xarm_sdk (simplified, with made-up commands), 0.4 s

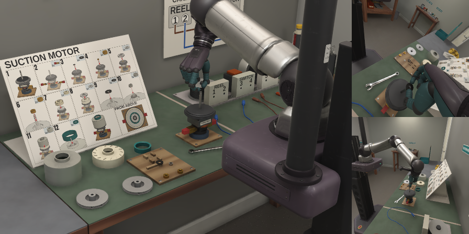R 569 -151 164, -11 -7 -99, -27 96 -3, 7, tips 18 31 107, 18 62 108, 6 45 64, -10 42 57, -22 41 52. Base. Camera -594 898 808, 70 -57 -43, -63 -78 2
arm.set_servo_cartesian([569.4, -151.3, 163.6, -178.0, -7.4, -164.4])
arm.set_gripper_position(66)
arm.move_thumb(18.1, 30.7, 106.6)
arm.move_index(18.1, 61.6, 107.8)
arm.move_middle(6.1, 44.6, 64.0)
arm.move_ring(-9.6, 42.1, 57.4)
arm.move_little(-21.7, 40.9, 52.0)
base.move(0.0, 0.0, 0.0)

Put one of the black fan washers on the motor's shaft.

arm.set_servo_cartesian([569.4, -152.0, 157.2, -178.5, -7.3, -164.3])
arm.set_gripper_position(0)
arm.move_thumb(18.0, 33.3, 104.7)
arm.move_index(18.9, 56.8, 105.8)
arm.move_middle(6.1, 44.6, 63.9)
arm.move_ring(-9.8, 41.5, 57.6)
arm.move_little(-20.9, 41.0, 52.7)
base.move(0.0, -0.1, 0.0)
